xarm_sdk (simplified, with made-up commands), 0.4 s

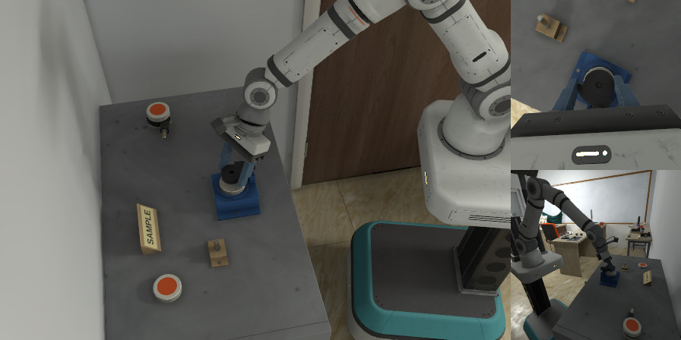R 636 215 95, 26 28 -93, 73 -69 0, 56. Base. Camera 509 1001 1094, 6 -62 -78, -100 -9 0
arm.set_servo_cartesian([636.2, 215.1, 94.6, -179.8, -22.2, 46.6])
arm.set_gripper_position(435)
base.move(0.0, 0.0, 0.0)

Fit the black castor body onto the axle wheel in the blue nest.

arm.set_servo_cartesian([636.8, 215.3, 84.2, -179.8, -22.2, 46.6])
arm.set_gripper_position(324)
